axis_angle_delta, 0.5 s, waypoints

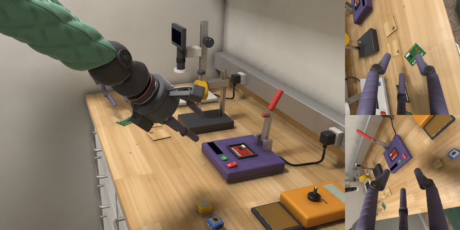R 619 -92 197, 69 22 -69, -4 -94 -35, 58. L 571 410 78, 37 -59 -72, -93 -19 -31, 58. Camera 357 -755 539, 29 86 -41, 95 -32 0

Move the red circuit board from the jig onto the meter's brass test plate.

right position: 16.4 11.8 -9.4; rotation: 0.18 0.25 -0.95 17.4
left position: 0.2 0.0 -1.7; rotation: 0.95 -0.12 -0.29 3.1
